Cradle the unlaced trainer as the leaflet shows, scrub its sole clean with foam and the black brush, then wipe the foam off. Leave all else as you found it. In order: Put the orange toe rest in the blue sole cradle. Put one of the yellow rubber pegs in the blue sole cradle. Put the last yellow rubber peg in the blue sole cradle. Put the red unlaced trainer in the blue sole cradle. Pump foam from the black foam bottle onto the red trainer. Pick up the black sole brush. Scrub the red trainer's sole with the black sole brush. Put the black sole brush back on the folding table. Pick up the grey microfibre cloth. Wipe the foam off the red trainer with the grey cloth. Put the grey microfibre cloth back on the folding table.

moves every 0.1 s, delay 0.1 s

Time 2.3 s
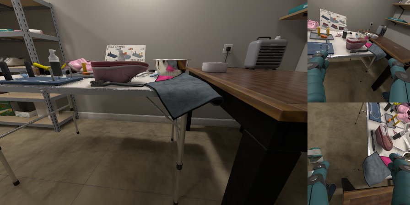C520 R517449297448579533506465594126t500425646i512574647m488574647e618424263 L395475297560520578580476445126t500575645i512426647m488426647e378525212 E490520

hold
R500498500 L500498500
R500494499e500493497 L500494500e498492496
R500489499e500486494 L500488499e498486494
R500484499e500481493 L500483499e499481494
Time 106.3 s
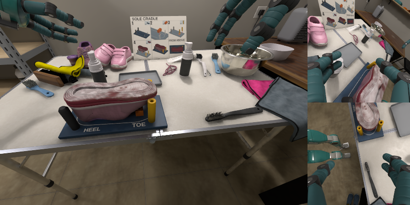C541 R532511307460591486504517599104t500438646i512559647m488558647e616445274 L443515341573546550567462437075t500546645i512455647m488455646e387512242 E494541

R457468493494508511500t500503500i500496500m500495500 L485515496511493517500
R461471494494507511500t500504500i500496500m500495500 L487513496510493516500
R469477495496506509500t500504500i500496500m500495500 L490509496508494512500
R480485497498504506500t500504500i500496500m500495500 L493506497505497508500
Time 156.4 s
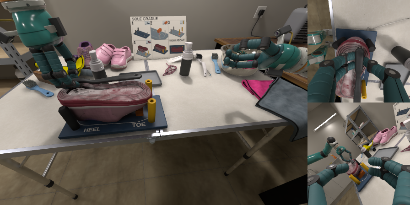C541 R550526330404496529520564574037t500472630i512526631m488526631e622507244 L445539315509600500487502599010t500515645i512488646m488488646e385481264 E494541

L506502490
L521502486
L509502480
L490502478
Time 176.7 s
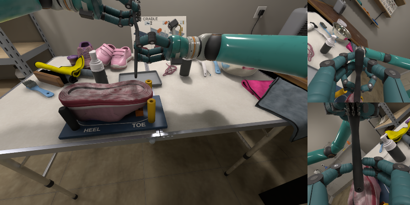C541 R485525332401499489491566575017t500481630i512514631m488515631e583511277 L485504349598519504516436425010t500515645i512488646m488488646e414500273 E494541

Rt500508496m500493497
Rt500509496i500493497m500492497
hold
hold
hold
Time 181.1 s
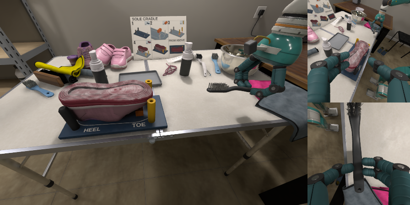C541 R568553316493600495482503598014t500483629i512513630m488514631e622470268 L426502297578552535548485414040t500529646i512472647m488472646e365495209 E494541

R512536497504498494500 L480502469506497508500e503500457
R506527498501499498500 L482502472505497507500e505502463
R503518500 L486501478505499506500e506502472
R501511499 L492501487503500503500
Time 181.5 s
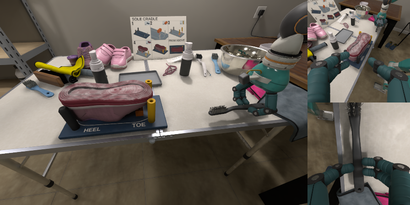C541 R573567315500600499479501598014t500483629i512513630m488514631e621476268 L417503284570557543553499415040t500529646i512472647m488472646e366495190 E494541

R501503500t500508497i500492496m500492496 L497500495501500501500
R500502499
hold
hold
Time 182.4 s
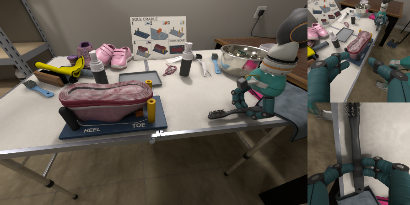C541 R573570315500600500479500598014t500482630i512512630m488514630e621478267 L415503282569557544553502415040t500529646i512472647m488472646e367496186 E494541

R500506500
R500505500501499499500
R500505500
R500505500500500500500
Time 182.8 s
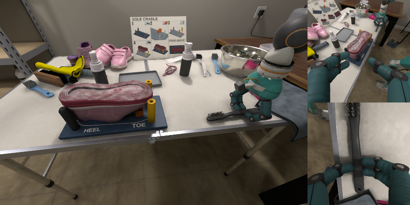C541 R573572315501600500479500598014t500482630i512512630m488513630e620480268 L415503282569557544553502415040t500529646i512472647m488472646e367496186 E494541

R500500500500500500500
hold
Rt500509495m500494498
hold
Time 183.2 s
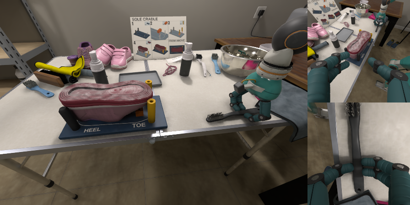C541 R573572315501600500478500598014t500482630i512512630m488513630e620480268 L415504282569557544553502415040t500529646i512472647m488472646e367496186 E494541

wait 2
Rt500507496i500495497m500495498
Rt500502499i500498499m500498499
Rt500499500i500501500m500501500
Rt500498500i500502500m500502500
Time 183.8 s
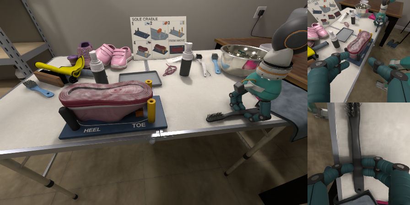C541 R573572315501600501478500598015t500481630i512513630m488514630e620480268 L415503282569557544553502415040t500529646i512472647m488472646e367496186 E494541

Rt500497500i500503500m500503500
Rt500496500i500504500m500504500
Rt500491499i500511500m500510500
Rt500494499
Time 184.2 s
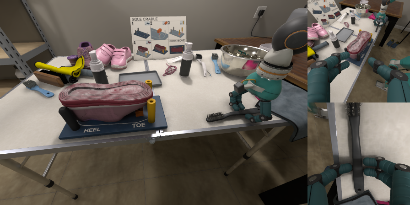C541 R573572315501600500478500598023t500477630i512517630m488518630e620480268 L415503282569557544553502415040t500529646i512472647m488472646e367496186 E494541

Rt500497500
hold
hold
hold
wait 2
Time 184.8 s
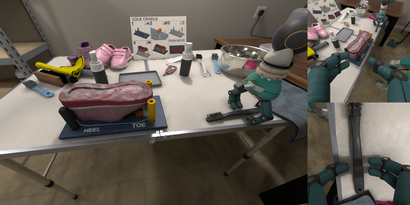C541 R573572315501600500478500598036t500473630i512526630m488526630e620480268 L415503282569557544553502415040t500529646i512472647m488472646e367496186 E494541

R500499500
hold
R500499500
R500496500
R500492500
R500487500
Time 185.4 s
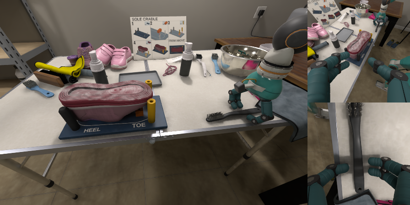C541 R573572315501600500478500598036t500473630i512526630m488526630e620479268 L415503282569557544553502415040t500529646i512472647m488472646e367496186 E494541

R500483500
R500481500
R500482499
R500486500
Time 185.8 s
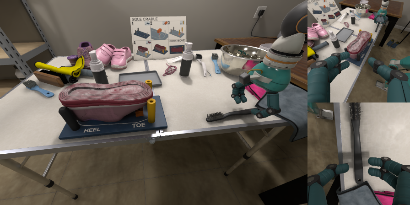C541 R573564315501600501478500598036t500473630i512526630m488526630e622475267 L415503282569557544553502415040t500529646i512472647m488472646e367496186 E494541

R500489501
R500494500
hold
hold
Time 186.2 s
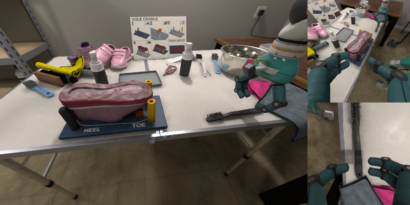C541 R573560315501600501478500598036t500473630i512526630m488526630e622473267 L415503282569557544553502415040t500529646i512472647m488472646e367496186 E494541

hold
Rt500499502i500502503m500502503
Rt500489510i500512511m500512511
Rt500472516i500529516m500529516
Rt500462513i500536513m500536513
Rt500468505i500530505m500530505
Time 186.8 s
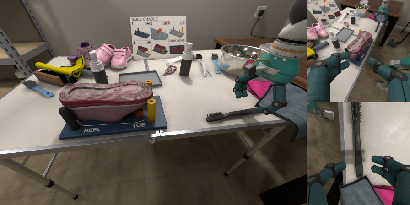C541 R573560315501600500478500598063t500460641i512540642m488540642e623473267 L415503282569557544553502415040t500529646i512472647m488472646e367496186 E494541

Rt500482500
Rt500490499i500510499m500510499
Rt500495499
hold
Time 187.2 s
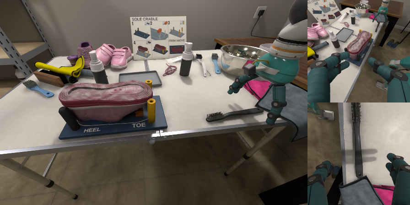C541 R573560315501600500478500598126t500427646i512570647m488570647e623473267 L415503282569557544553502415040t500529646i512472647m488472646e367496186 E494541

R503499500500504501500t500509500i500490500m500490500
R509498499500509502500t500512500i500488500m500488500
R517497498501515502500t500511499i500489499m500490499
R523496498502522502500t500508499i500490499m500490499
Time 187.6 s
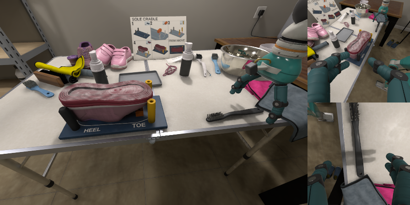C541 R575559314499600500485499599115t500433646i512564647m488564647e624472265 L415503282569557544553502415040t500529646i512472647m488472646e367496186 E494541

R527495497502526503500t500506500i500489500m500489500
R528495497502527504500t500506500i500488500m500488500
R528495497502527504500t500506500i500489500m500489500
R528495497503527503500t500507500i500495500m500495500
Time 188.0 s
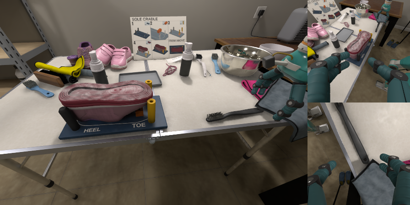C541 R586557313496600504522497598092t500442646i512551647m488552647e629467257 L415503282569557544553502415040t500529646i512472647m488472646e367496186 E494541

R528495496503527503500t500508500i500496500m500496500
R528494496502526503500t500509500
R528494497502526503500t500501500i500495500m500495500
R528495497502527503500t500499500i500499500m500499500
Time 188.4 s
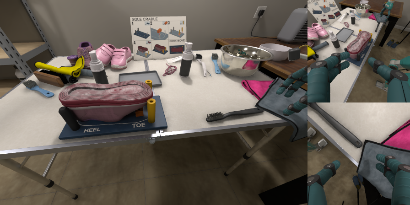C541 R599555312494599510560495580077t500452646i512545647m488545647e633460249 L415503282569557544553502415040t500529646i512472647m488472646e367496186 E494541

R528495497502527504500t500499500i500499500m500499500
R527495497503527504500t500508500i500495500m500495500
R527495497503526503500t500503500i500501500m500501500
R528495497502526503500t500502500
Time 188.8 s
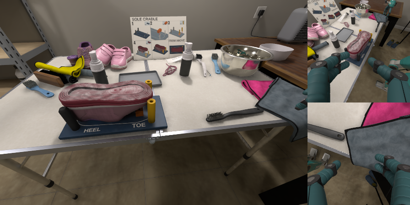C541 R611553311494599516587497549072t500453646i512542647m488542647e635453243 L415503282569557544553502415040t500529646i512472647m488472646e367496186 E494541

R525495497502524503500
R519496498502518502500
R511498498501511501500
R505499500
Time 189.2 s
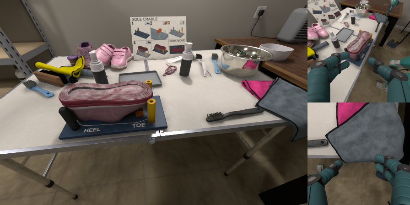C541 R621550309497598521599500516072t500455646i512543647m488544647e636448239 L415503282569557544553502415040t500529646i512472647m488472646e367496186 E494541

R501500500
hold
hold
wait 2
Re501505498
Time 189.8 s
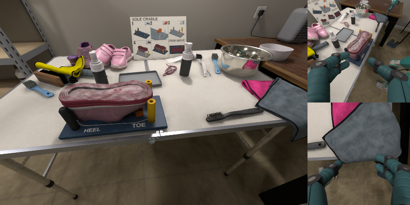C541 R623550309497598521599500512072t500455646i512544647m488544647e636447239 L415503282569557544553502415040t500529646i512472647m488472646e367496186 E494541

hold
R500501499e502508496
Re503510494
Re503511493
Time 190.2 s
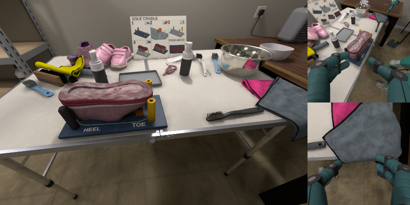C541 R622550310497598522599500512072t500455646i512544647m488544647e636449238 L415503282569557544553502415040t500529646i512472647m488472646e367496186 E494541

R500501500500501500500e503512493
Re503513492
Re504516491 Le500498499
Re504520490
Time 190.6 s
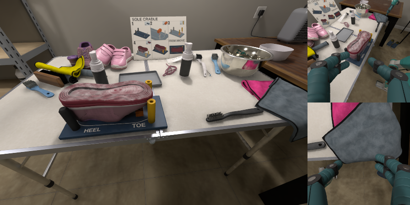C541 R622551309497598521599500511072t500455646i512544647m488544647e638455234 L415504282569557544553502415040t500529646i512472647m488472646e367496186 E494541

R500501499e504525488
Re503528486
Re501532488
Re499534488
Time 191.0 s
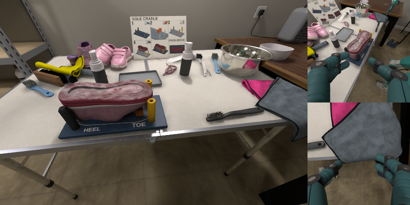C541 R623550309497598521599501511072t500455646i512544647m488544647e639465229 L415503282569557544553502415040t500529646i512472647m488472646e367495186 E494541

Re496539490
Re494538491
Re491539494
Re489539495
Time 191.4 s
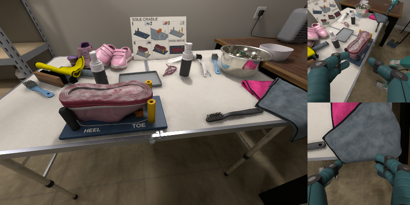C541 R623550309497598521599500511072t500455646i512544647m488544647e638482224 L415504282569557544553502415040t500529646i512472647m488472646e367496186 E494541

R500500500e486538497
Re484538499
Re481536502
R499501500e484528503
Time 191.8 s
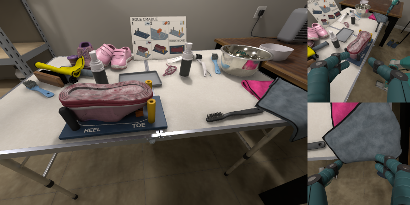C541 R623550309497598522599500511072t500455646i512544647m488544647e632499223 L415503282569557544553502415040t500529646i512472647m488472646e367495186 E494541

Re492513503
R500501499499500500500
hold
hold
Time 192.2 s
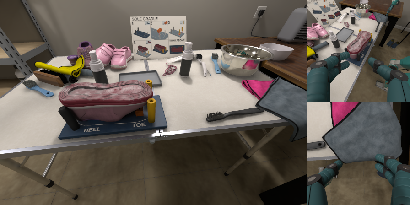C541 R623550309497598521599500512072t500455646i512544647m488544647e628506223 L415503282569557544553502415040t500529646i512472647m488472646e367495186 E494541

R500502500
R500508501
R500516502
R500523502
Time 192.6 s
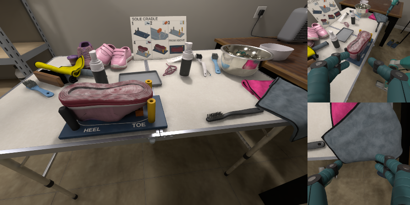C541 R623552309497598521599500511072t500455646i512544647m488544647e627506223 L415503282569557544553502415040t500529646i512472647m488472646e367495186 E494541

R501527502500500499500
R501525501e492510500
R500520500e493509500
R500515500e495506500
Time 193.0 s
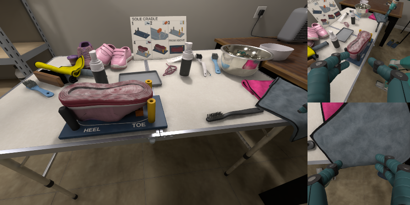C541 R623562310498598521599500511072t500455646i512544647m488544647e625510224 L415503282569557544553502415040t500529646i512472647m488472646e367495186 E494541

R500511499
R500505500500500500500
hold
hold
